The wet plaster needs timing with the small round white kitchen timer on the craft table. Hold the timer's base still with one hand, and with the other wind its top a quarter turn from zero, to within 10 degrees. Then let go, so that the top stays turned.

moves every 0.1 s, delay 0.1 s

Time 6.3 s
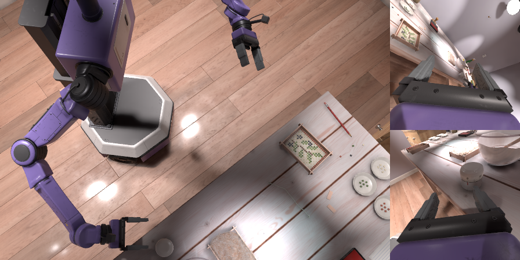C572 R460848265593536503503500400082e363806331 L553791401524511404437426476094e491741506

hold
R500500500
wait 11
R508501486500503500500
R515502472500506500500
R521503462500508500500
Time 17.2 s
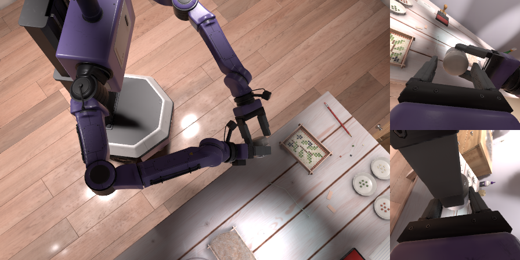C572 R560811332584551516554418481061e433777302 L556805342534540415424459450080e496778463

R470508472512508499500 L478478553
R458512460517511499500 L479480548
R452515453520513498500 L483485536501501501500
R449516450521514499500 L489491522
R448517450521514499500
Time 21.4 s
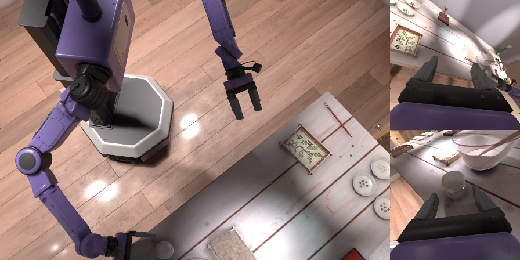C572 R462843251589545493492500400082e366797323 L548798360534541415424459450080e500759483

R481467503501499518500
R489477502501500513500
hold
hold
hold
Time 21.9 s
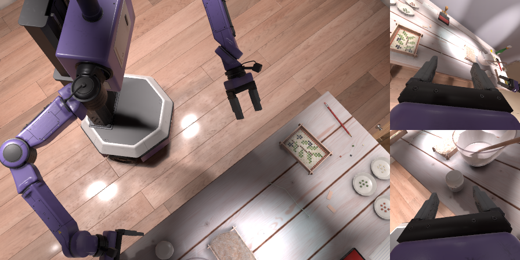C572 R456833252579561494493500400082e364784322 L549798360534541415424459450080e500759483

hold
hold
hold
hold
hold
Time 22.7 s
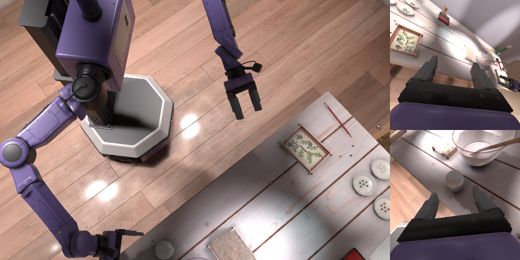C572 R456833252579561494493500400082e364784322 L549798360534541415424459450080e500759483

done
